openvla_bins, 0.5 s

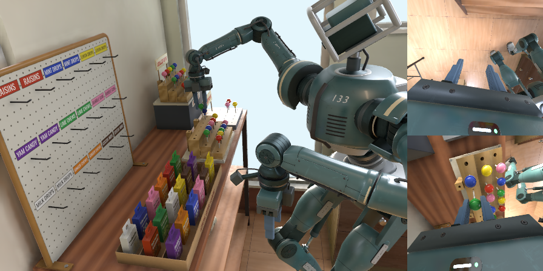R -10 -126 1420, 14 91 38, 96 -3 -28, 25. L 169 218 803, 9 89 44, 42 -43 80, 53. Base. Camera 686, -9 -89 -44

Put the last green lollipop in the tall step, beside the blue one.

128 134 131 128 128 128 49 128 128 128 128 128 128 122 128 128 128
